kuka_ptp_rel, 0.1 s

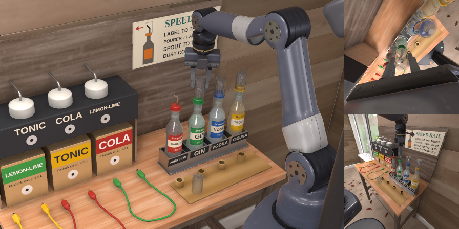R joints 18 32 69 0 78 36, 532 -154 299, 1 -1 -100, -81 -59 0, 35. Torso joints 520. Base. Camera -289 1112 1125, 50 -68 -53, -79 -61 5

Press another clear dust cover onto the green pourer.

PTP_REL {A1 -0.01, A2 0.31, A3 0.70, A4 0.00, A5 -1.01, A6 0.02}
GRIP(25.0)
